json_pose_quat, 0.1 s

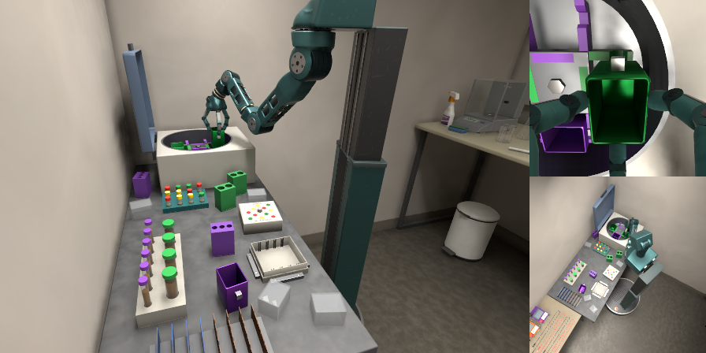R 441 -382 229, 1 -1 -100, -98 20 -1, 61, tips 0 -40 152, 35 20 152, -32 18 152. Base. Camera 222 957 610, -1 -91 -42, -100 0 3
{"arm": {"position": [0.441, -0.382, 0.229], "rotation": [0.002, -0.631, 0.776, -0.006], "gripper": 0.061, "thumb": [0.000, -0.040, 0.152], "index": [0.035, 0.020, 0.152], "middle": [-0.032, 0.018, 0.152]}, "base": [0.000, 0.000, 0.000]}

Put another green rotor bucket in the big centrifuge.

{"arm": {"position": [0.440, -0.381, 0.216], "gripper": 0.046, "thumb": [0.000, -0.026, 0.148], "index": [0.020, 0.005, 0.147], "middle": [-0.021, 0.011, 0.148]}}
